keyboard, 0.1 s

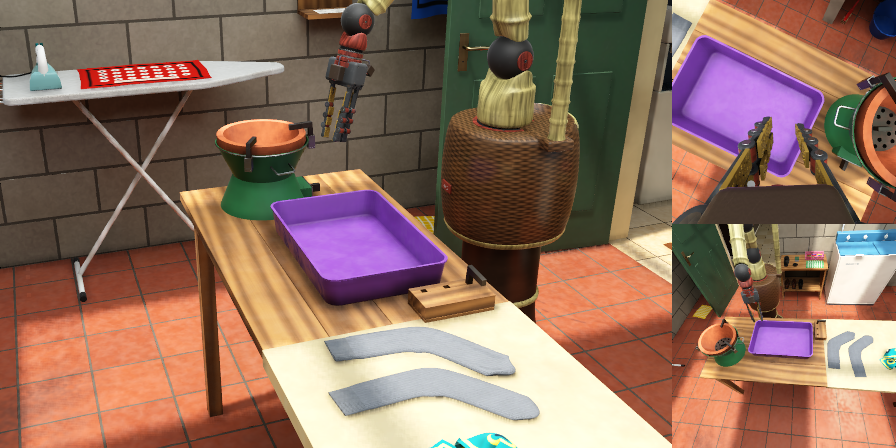R -2 642 1968, -21 96 -19, -75 -3 66, 35. Base. Camera 926, 0 42 91, 100 -1 0

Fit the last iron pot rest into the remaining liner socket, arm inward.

> d5 f5 s24 k1 q2 j2
